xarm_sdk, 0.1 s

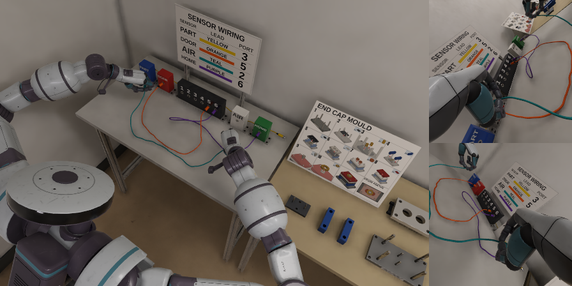R 743 -168 125, 39 7 -92, 66 67 34, 0, tips 24 47 133, 28 68 136, 9 55 85. L 777 339 127, 40 -3 -92, -61 74 -29, 0, tips 24 -47 133, 28 -67 136, 9 -55 83. Base. Camera 52 -507 1183, 51 31 -80, 57 -82 5
right.set_servo_cartesian([743.4, -167.8, 125.1, 159.8, 12.6, 131.0])
right.set_gripper_position(0)
right.move_thumb(23.9, 47.4, 133.3)
right.move_index(27.8, 67.7, 136.0)
right.move_middle(9.0, 54.8, 84.7)
left.set_servo_cartesian([776.8, 339.0, 126.7, -162.6, 16.2, -135.3])
left.set_gripper_position(0)
left.move_thumb(23.7, -47.4, 133.1)
left.move_index(27.7, -67.4, 136.0)
left.move_middle(9.0, -54.9, 82.8)
base.move(0.0, 0.0, 0.0)

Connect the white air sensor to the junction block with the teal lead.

right.set_servo_cartesian([767.7, -151.1, 120.5, 160.5, 11.5, 140.7])
right.move_thumb(24.8, 50.6, 132.1)
right.move_index(28.4, 63.6, 133.9)
right.move_middle(9.0, 54.7, 84.1)
left.set_servo_cartesian([791.3, 306.1, 121.9, -163.0, 14.5, -143.2])
left.move_thumb(24.7, -51.5, 131.1)
left.move_index(28.4, -62.9, 133.4)
left.move_middle(9.0, -55.0, 83.8)
